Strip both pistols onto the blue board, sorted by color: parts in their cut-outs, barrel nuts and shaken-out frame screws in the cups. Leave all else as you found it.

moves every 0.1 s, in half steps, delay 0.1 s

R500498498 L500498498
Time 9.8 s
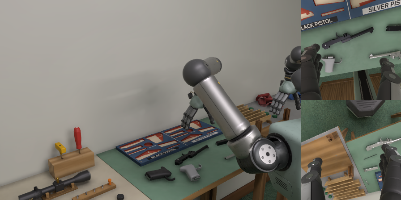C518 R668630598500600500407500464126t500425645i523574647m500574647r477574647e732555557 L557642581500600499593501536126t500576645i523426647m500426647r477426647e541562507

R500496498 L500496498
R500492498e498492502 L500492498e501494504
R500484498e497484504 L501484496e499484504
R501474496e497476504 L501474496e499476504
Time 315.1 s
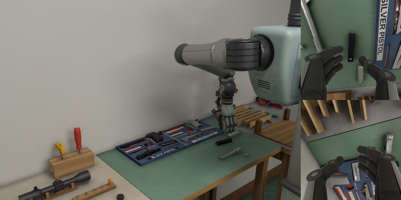C518 R607659671500600500548500412030t500475645i523523647m500523647r477523647e668550651 L598664615500600500456500590034t500527645i523475646m500475646r477475647e539559586

L498504498
L500512498
L503526496
L503536496
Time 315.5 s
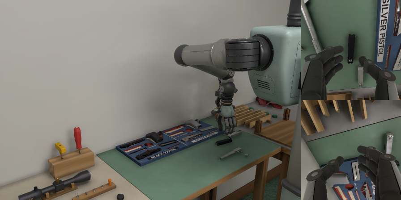C518 R606659671500600500548501412030t500475645i523523647m500523647r477523647e668550651 L597665614500600500456500590034t500527645i523475646m500475646r477475647e539560585

L501530496
L499518496
L498506498
hold
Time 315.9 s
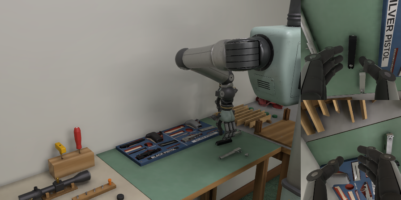C518 R606659671500600500548501412030t500475645i523523647m500523647r477523647e668550651 L597672614500600500456500590034t500527645i523475646m500475646r477475647e540564585

hold
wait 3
L498500500
hold
L500498498
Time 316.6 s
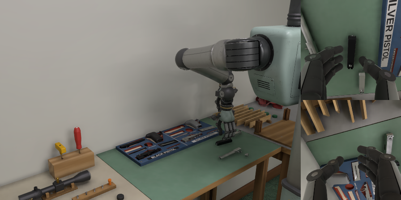C518 R606659671500600500548501412030t500475645i523523647m500523647r477523647e668550651 L597672615500600500456500590034t500527645i523475646m500475646r477475647e540564585

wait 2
L500504498
L500512498
L500524498500498500500
L500532498
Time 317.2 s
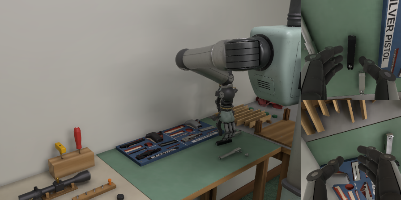C518 R606659671500600500548501412030t500475645i523523647m500523647r477523647e668550651 L597673615500600500456500590034t500527645i523475646m500475646r477475647e541565585

L500528498502498500500
L500516498502498500500
L502508498500498500500
hold
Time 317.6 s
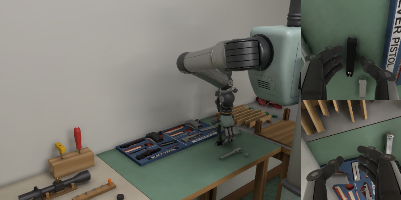C518 R606659671500600500548500412030t500475645i523523647m500523647r477523647e668550651 L597679615500600500454500589034t500527645i523475646m500475646r477475647e542569585

L500498498
hold
Lt500498500i500501500m500501500r500502500
Lt500494500i500505500m500505500r500506500
Lt500491500i500508500m500508500r500509500
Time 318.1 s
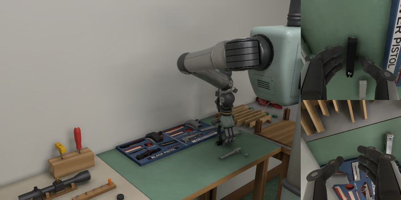C518 R606659671500600500548501412030t500475645i523523647m500523647r477523647e668550651 L598679615500600500454500589033t500526645i523475646m500476646r477476647e542569585

Lt500489500i500511500m500511500r500511500
Lt500494500i500505500m500505500r500506500
Lt500494500i500505500m500505500r500505500
Lt500496499i500501500m500501500r500503499
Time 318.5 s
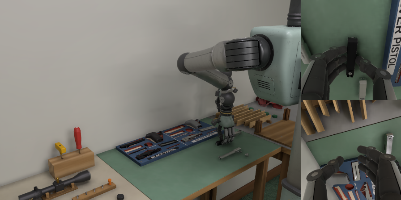C518 R606659671500600500548501412030t500475645i523523647m500523647r477523647e668550651 L598679615500600500454500589017t500519646i523483647m500484647r477484647e542569585

Lt500490496i500504499m500504499r500505498
Lt500484493i500507497m500507497r500508496
Lt500483492i500508496r500509496
Lt500483493i500510497m500509497r500510497
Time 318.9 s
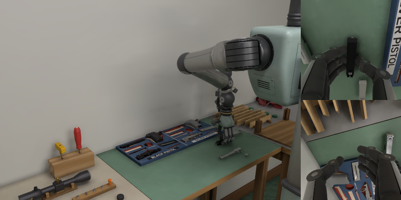C518 R606659671500600500548500412030t500475645i523523647m500523647r477523647e668550651 L598679615500600500454500589015t500517645i523484647m500484647r477485647e542569585

L500488498i500509497r500510497
R501498494 L498476498
R499500480 L497458496
R496502457500498500500 L491444493500496500500
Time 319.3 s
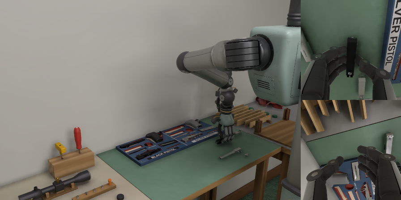C518 R606659670500600500548501412030t500475645i523523647m500523647r477523647e668550651 L597676615500600500454500589015t500517645i523484647m500484647r477485647e542568585

R493506418500496500500 L463444489500470500500
R489512386500494500500 L430454483500442500500e436478465
R486514365500492498500 L402466479500422500500e418484447
R482510358500492498500 L386476475500410498500e416492434
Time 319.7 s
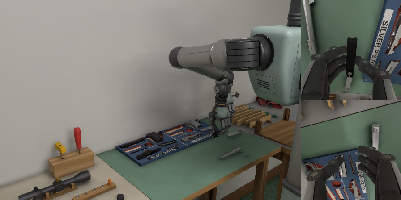C518 R605661651500600500551500414030t500475645i523523647m500523647r477523647e669552651 L587665613500600500430499571015t500517645i523484647m500484647r477485647e532562581

R482506358500492500500 L380482474500406498500e417496425
R484504359500492500500 L380486474498406500500e426496422
R486508359500492500500 L386490475498408500500e436498421
R487510357500492500500 L382492474500404500500e442496420
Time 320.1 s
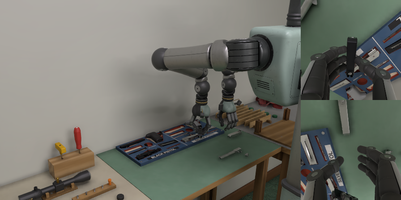C518 R601663620500600500556500417030t500475645i523523647m500523647r477523647e660556649 L561662608500600500400500508015t500517645i523484647m500484647r477485647e514560565

R488516359500492500500 L382494474500404500500
R487524367500492500500 L382494476500406500500
R490534390 L382498476500406500500
R494540421498496500500 L384500475500406502500
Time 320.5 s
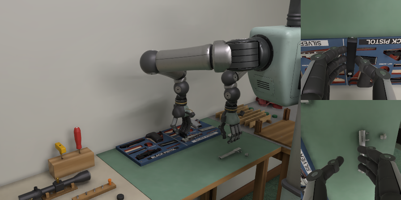C518 R598668590500600500561500420030t500475645i523523647m500523647r477523647e644564640 L534661603500600500420501440015t500517645i523484647m500484647r477485647e502560547

R499534460 L388502477500408502500
R504524486 L388502479500406500500e486498456
R504512499500500500500 L386504479500406500500
L384508477500406500500
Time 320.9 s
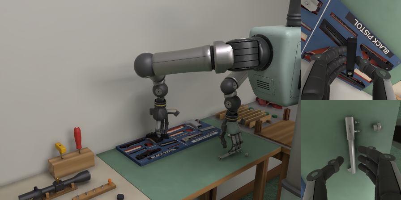C518 R597674582500600500561500421030t500475645i523523647m500523647r477523647e637571634 L509663598500600500480500402015t500517645i523484647m500484647r477485647e497560534

L384514475500406500500
L390518475502410500500
L410528480502426502500
L439534486500450502500
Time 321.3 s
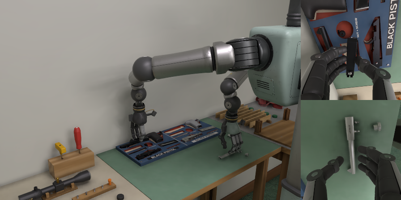C518 R597674582501600500561500421030t500475645i523523647m500523647r477523647e637571634 L483667593501600500547500412015t500517645i523484647m500484647r477485647e496562528

L471528494500474502500
L492518499
L502508500
hold
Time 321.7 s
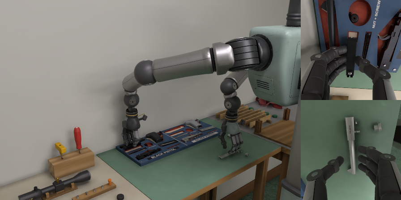C518 R597674583500600500561500421030t500475645i523523647m500523647r477523647e637571634 L477673592500600500561500421015t500517645i523484647m500484647r477485647e498566530

hold
hold
hold
hold
R504500503 L508494501
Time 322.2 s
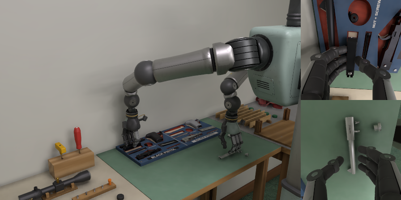C518 R597674582501600500562500421030t500475645i523523647m500523647r477523647e637571634 L477674591500600500561500421015t500517645i523484647m500484647r477485647e498567530

hold
hold
hold
L504498501
L508500503
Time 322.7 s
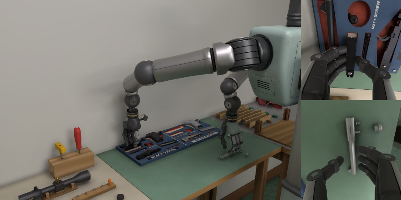C518 R597675583501600500562500421030t500475645i523523647m500523647r477523647e637571634 L478673592500600500561500421015t500517645i523484647m500484647r477485647e498567530

L511500506e502496514
L511500506
L510500503500500500500
L506504501
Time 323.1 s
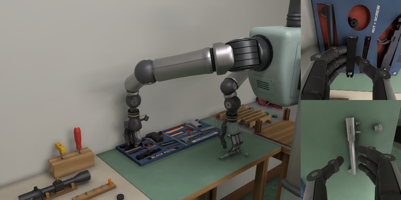C518 R597675583500600500561500421030t500475645i523523647m500523647r477523647e637571634 L479674593500600500561500421015t500517645i523484647m500484647r477485647e498566531

L504506499
L502506498
L502506500
L504506499
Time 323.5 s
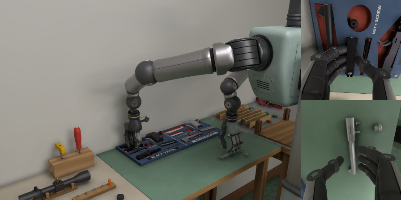C518 R597675583501600500561500421030t500475645i523523647m500523647r477523647e637571634 L479676593500600500561500421015t500517645i523484646m500484647r477485647e498567532

L504506499
L504494499
L504494499
hold
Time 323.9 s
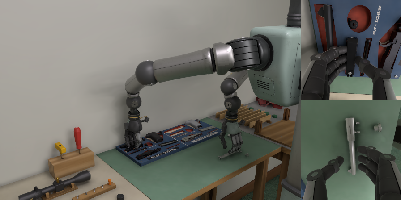C518 R597675583500600500562500421030t500475645i523523647m500523647r477523647e637571634 L479676593500600500561500421015t500517645i523484646m500484647r477485647e498567532

hold
L502496498
hold
Lt500492497i500505498m500505498r500505498
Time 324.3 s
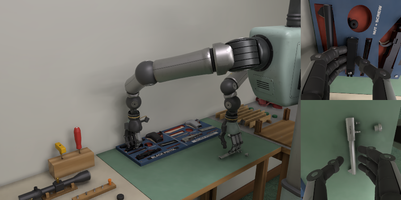C518 R597675583500600500561500421030t500475645i523523647m500523647r477523647e637571634 L479676593500600500561500421015t500517645i523484646m500484647r477485647e498567532

L503496496t500501500i500501500m500501500r500501500
Li500499500m500499500r500499500
L502494498500498500500r500499500
L502492498t500500499i500498500m500498500r500498500
